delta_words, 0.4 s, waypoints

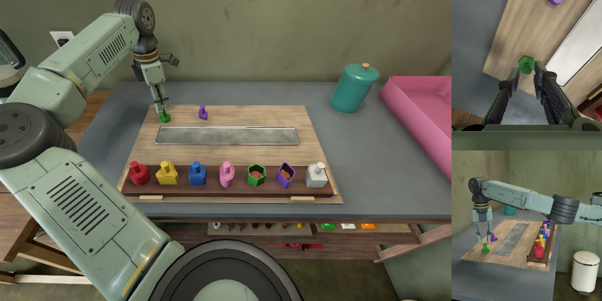R -213 398 540, 0 100 0, 49 0 -87, 26. Base. Head 0 50. Camera 1297, 0 76 65, 100 0 0

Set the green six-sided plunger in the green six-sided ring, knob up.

R down 20 B500500500
